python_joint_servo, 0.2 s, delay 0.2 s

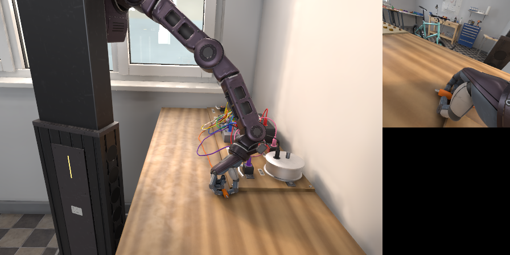R joints -14 60 -95 30 -21 57 -2, -155 -523 -2, -39 -19 -90, -43 90 0, 6, tips 15 24 90, 16 48 91, 5 37 62, -8 34 55, -18 32 50. Torso joints 819. Base. Camera -738 -605 420, 89 28 -36, 31 -95 3
arm.servo_j([-0.237, 1.045, -1.664, 0.518, -0.365, 1.002, -0.041])
arm.gripper.move(0.006)
arm.move_thumb(0.015, 0.024, 0.090)
arm.move_index(0.016, 0.048, 0.091)
arm.move_middle(0.005, 0.037, 0.062)
arm.move_ring(-0.008, 0.034, 0.055)
arm.move_little(-0.018, 0.032, 0.050)
torso.move(0.819)
base.move(0.000, 0.000, 0.000)

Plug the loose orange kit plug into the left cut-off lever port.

arm.servo_j([-0.236, 1.043, -1.665, 0.516, -0.366, 1.002, -0.039])
arm.gripper.move(0.000)
arm.move_thumb(0.019, 0.053, 0.072)
arm.move_index(0.021, 0.025, 0.072)
arm.move_middle(0.005, 0.037, 0.058)
arm.move_ring(-0.008, 0.034, 0.052)
arm.move_little(-0.018, 0.032, 0.048)
